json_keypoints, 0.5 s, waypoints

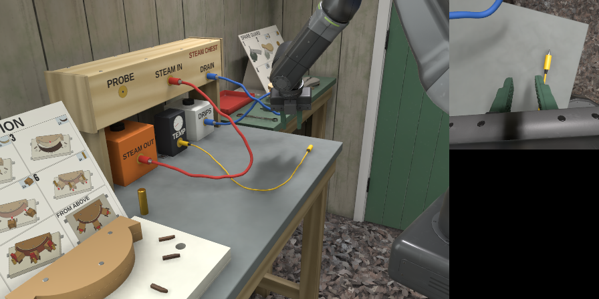R 608 -160 99, 20 -35 -92, -82 -58 5, 32. Base. Camera -48 718 497, 67 -62 -40, -69 -72 -3
{"arm": {"points": [584.6, -118.5, 209.0, 629.1, -145.6, 97.9, 587.0, -175.4, 100.3]}, "base": [0.0, 0.0, 0.000]}

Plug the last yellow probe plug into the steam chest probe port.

{"arm": {"points": [565.4, -138.5, 183.3, 601.9, -182.3, 74.6, 554.2, -201.8, 78.8]}, "base": [-0.1, 0.0, 0.000]}
